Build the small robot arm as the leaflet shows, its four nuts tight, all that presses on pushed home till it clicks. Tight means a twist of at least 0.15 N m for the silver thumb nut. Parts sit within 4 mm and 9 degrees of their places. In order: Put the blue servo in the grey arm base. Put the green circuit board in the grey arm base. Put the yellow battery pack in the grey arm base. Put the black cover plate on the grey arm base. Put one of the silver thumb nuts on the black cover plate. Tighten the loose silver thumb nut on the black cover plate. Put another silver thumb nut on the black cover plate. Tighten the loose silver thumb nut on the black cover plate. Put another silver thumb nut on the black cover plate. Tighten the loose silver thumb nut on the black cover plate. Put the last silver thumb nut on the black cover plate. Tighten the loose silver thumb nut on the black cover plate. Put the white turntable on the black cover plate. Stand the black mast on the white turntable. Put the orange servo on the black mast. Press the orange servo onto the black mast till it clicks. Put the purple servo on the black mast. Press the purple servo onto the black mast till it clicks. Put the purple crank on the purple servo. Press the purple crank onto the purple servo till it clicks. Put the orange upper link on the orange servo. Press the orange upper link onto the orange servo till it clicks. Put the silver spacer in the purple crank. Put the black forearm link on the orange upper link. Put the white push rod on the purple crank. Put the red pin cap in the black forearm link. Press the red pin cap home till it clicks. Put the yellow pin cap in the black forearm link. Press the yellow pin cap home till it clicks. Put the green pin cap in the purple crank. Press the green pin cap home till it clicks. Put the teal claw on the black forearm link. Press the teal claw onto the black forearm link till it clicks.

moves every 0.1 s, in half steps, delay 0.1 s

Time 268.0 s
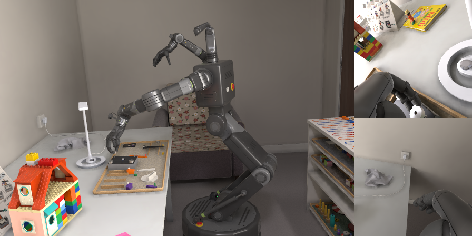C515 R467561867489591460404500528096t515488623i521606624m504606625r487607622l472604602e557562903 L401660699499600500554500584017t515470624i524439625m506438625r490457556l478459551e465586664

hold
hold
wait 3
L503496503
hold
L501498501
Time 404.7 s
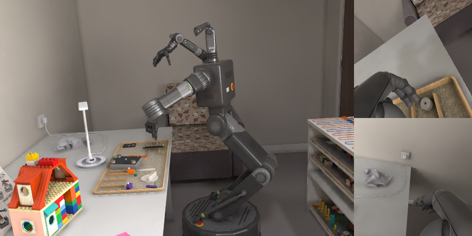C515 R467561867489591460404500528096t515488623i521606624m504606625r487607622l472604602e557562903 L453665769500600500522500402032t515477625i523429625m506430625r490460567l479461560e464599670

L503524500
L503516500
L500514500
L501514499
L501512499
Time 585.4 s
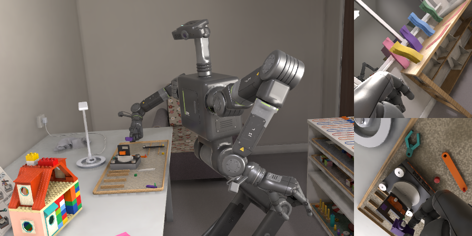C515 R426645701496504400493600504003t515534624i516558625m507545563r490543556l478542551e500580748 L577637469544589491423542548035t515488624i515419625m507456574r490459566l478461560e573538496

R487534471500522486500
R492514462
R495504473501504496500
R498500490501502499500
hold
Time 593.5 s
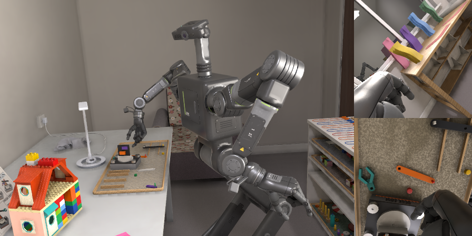C515 R426649702458553427540583538027t515517624i515576626m506543574r490541566l478539560e498560747 L577637469544589491423543548035t515488624i515419625m507456574r490459566l478461560e573538496

R504494493512528473500
R504494493512528473500
R504494493509530473500
R504494490508530474500
R504496490506528473500
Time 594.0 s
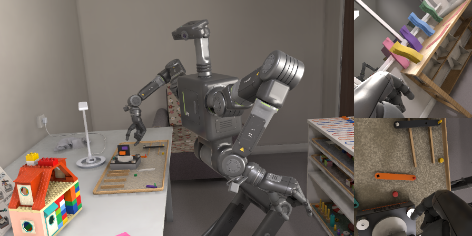C515 R427648701456570444567567531027t515517624i515576626m506543574r490541566l478539560e492559746 L577638469544589492423542548035t515488624i515419625m507456574r490459566l478461560e573538496

R504496490506528473500
R504496490506530473500
R505496489506530473500
R507496487505530472500
R505496489505530472500
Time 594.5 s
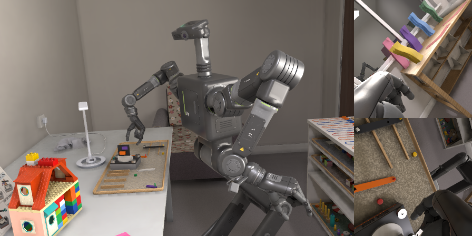C515 R429648699462583459587547514027t515517624i515576626m506543574r490541566l478539560e485561746 L577637469544589492423542548035t515488624i515419625m507456574r490459566l478461560e573538496

R505498489504528473500
R505500486504530473500
R505500486504530476500
R507500484504532476500
R508502486504532476500
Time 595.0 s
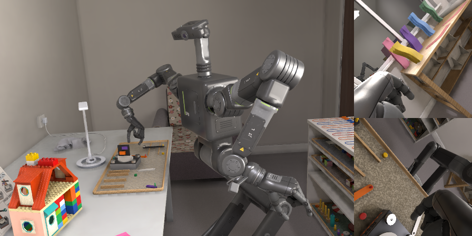C515 R431648696474592471596525491027t515517624i515576626m506543574r490541566l478539560e478565745 L577637469544589492423542548035t515488624i515419625m507456574r490459566l478461560e573538496

R510504484502534477500
R511504483501536482500
R514506480500536489500e509500503
R515510478499536501500e523490505
R514512480498534514500e537478508
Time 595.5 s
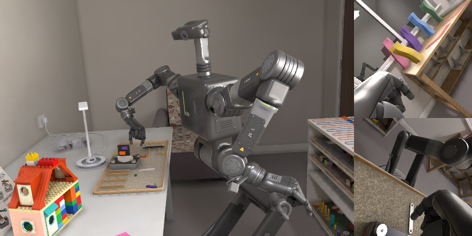C515 R435649693483596479592508461027t515517624i515576626m506543574r490541566l478539560e476567744 L577637469544589492423542548035t515488624i515419625m507456574r490459566l478461560e573538496

R515512484496528524500
R512510487495522531500
R510510490494518536500
R505510491495514537500
R504508493495512537500
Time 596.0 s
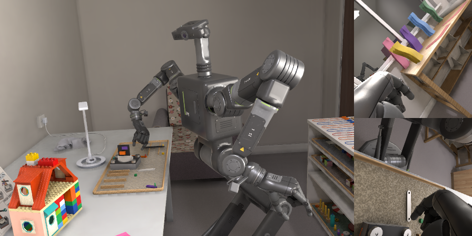C515 R437652689458589483577524440027t515517624i515576626m506543574r490541566l478539560e487559746 L577637469544589491423542548035t515488624i515419625m507456574r490459566l478461560e573538496

R504508493494510538500
R504508496494510538500
R501508496495510540500
R501508496495508540500
R500508494495506540500
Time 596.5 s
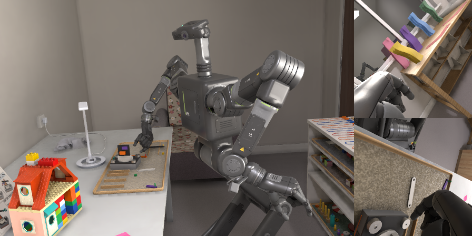C515 R437654687429569485558545432027t515517624i515576626m506543574r490541566l478539560e496554746 L577637469544589492423542548035t515488624i515419625m507456574r490459566l478461560e573538496

R498508496494506538500e474490495
R497508494494506538500e460500495
R497506494495506540500
R496506496495506540500
R496506499494506541500
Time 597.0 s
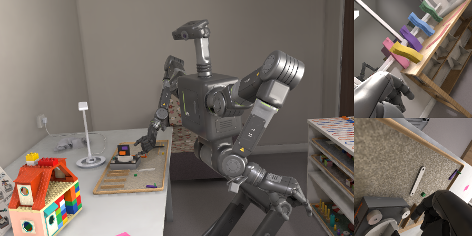C515 R437655686409540488536559427027t515517624i515576626m506543574r490541566l478539560e490554745 L577638469544589492423542548035t515488624i515419625m507456574r490459566l478461560e573538496

R494508497494506541500
R493508499495506540500
R491506497495504540500e439562492
R490504499495504537500e437564485
R490504499495504534500e444558483
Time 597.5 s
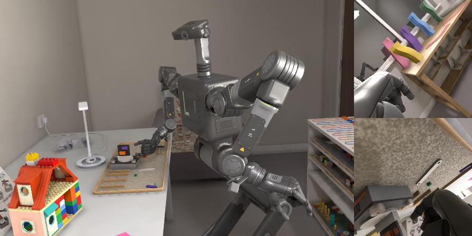C515 R435655686401505491510564424027t515517624i515576626m506543574r490541566l478539560e478567745 L577637469544589492423542548035t515488624i515419625m507456574r490459566l478461560e573538496

R480500498496502521500
R472498498499502510500
R477496498
R489498497
hold
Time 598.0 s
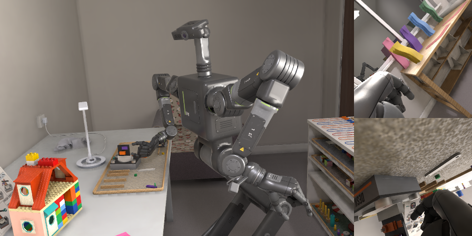C515 R431655686401488493498563422027t515517624i515576626m506543574r490541566l478539560e471575743 L577637469544589492423542548035t515488624i515419625m507456574r490459566l478461560e573538496

R497500500
hold
hold
R492498500497500500500
R483496500496500502500
R477496501494498500500
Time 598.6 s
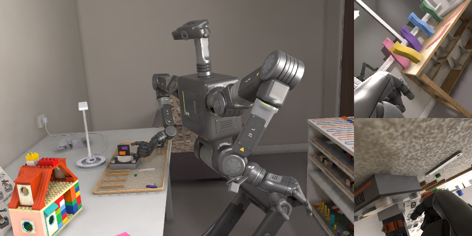C515 R430655686401488493498562422027t515517624i515576626m506543574r490541566l478539560e471575743 L577638469544589492423542548035t515488624i515419625m507456574r490459566l478461560e573538496

R477498501494498500500
R480498500
R482496499
R482496499
R483498500
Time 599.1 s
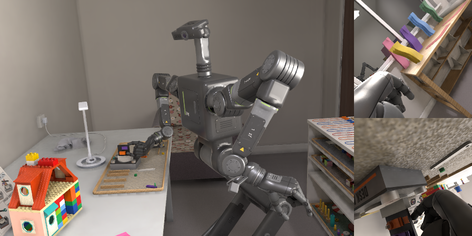C515 R425654686401487493498559420027t515517624i515576626m506543574r490541566l478539560e471574743 L577638469544589492423542548035t515488624i515419625m507456574r490459566l478461560e573538496

R489500500
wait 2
R499498499
hold
Rt500505500i500494499
hold
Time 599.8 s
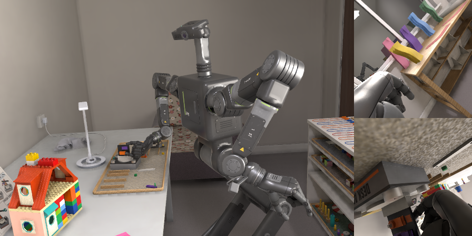C515 R423654686401487493498559420027t515517624i515576626m506543574r490541566l478539560e471574743 L577638469544589492423542548035t515488624i515419625m507456574r490459566l478461560e573538496

Rt500505500
Rt500504500i500497500
Rt500504500i500497500
Rt500504500
Rt500504500i500497500
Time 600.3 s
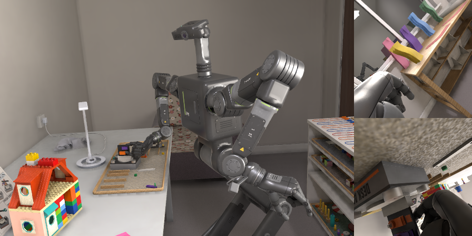C515 R423654686401487493498559420016t515525624i516569625m506543574r490541566l478539560e471574743 L577637469544589492423542548035t515488624i515419625m507456574r490459566l478461560e573538496

Rt500504500
Rt500504500i499500500
Rt500504500i500502500
Rt500504500i500502500
Rt500504500
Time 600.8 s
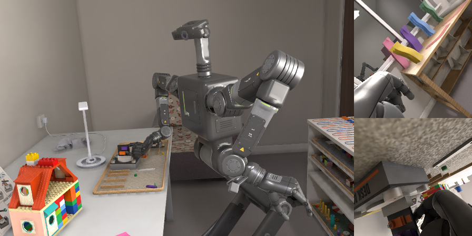C515 R423654686401487493498559420011t515530624i515568625m506543574r490541566l478539560e471574743 L577637469544589492423542548035t515488624i515419625m507456574r490459566l478461560e573538496

Rt500504500
Rt499504500i499501500
Rt499504500
Rt500505498i500495499l501500499
Rt502520492i503479494m500500498r500500498l501501498
Rt505535481i507464484m500500497r500500497l501500497
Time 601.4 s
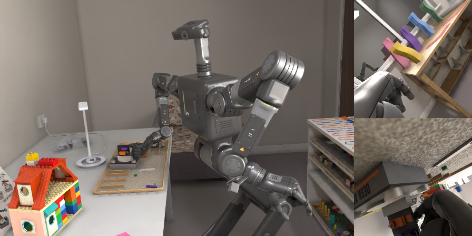C515 R423654686401487493498559420006t515535625i515570625m506543574r490541566l479539560e471574743 L577637469544589492423542548035t515488624i515419625m507456574r490459566l478461560e573538496

Rt505536480i507465483m500500497r500500497l501500497
Rt504536479i507466482m500500497r500500497
Ri507466482m500500497r500500497l500500497
Rt503536479i507464481m500500497r500500497
Rt503537478i508463480m500500497r500500497l500500498
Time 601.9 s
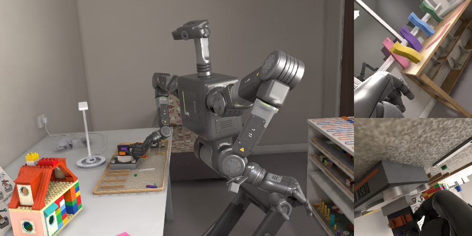C515 R423653686401487493498559419000t518541622i515562624m507543570r490540562l479539556e471574743 L577638469544589492423542548035t515488624i515419625m507456574r490459566l478461560e573538496

Rt503538477i508462479m500500497r500501497l500501498
Rt503538476i508461478m500500497
Rt503538475i508460476
Rt503539474m500501498r499501499l500501499
Ri509459475
hold
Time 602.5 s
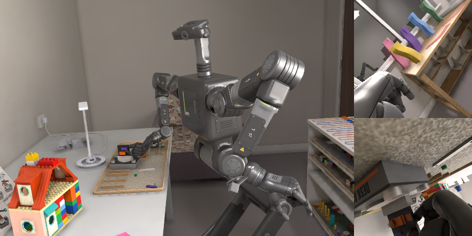C515 R423653686401487493498559419000t518542622i515563624m507544564r490541558l479540552e471574743 L577638469544589492423542548035t515488624i515419625m507456574r490459566l478461560e573538496

Rt503540473i509458474m500501499r500501499l500501499
hold
R497500500500500500500
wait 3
R497500500500500500500t502539474i509458473r500501499
hold
hold
R499500499
Rt502537476i509459475
Rt500519491i504478492
Rt499500500i500500501
Rt500499500i500501500
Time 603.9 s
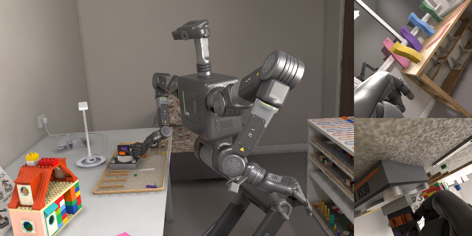C515 R423653686401487493498558419000t518542623i515564624m507545563r490543556l478542551e471574743 L577637469544589492423542548035t515488624i515419625m507456574r490459566l478461560e573538496

Rt500499499i500501499
Rt500500499i500501499
Rt500499500i500503500
Rt498485501i500511501m500499505r500499502l500500502
Rt497475501i500515501m500499506r500498506l500499504
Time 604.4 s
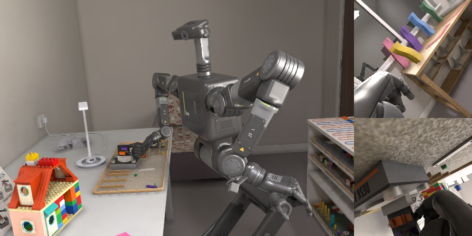C515 R423653686401487493498558419002t518538623i515567624m507545563r490543556l478542551e471574743 L577637469544589492423542548035t515488624i515419625m507456574r490459566l478461560e573538496

Rt497480501i500515501m500500506r500498504l501497504
Rt499491501i500507501m499500506r500497504l501498505
Ri500499500m499499505r500498504l500500503
Rt500501500i500496500l500501503
Ri500495500l500500502
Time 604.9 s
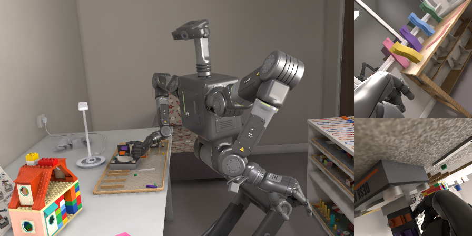C515 R423653686401487493498559419031t515516625i515581625m506544573r490539563l478540557e471574743 L577637469544589492423542548035t515488624i515419625m507456574r490459566l478461560e573538496

Rm500500501r500501502
Ri500498500
hold
hold
R517504502501500499500
R537508502503500497500
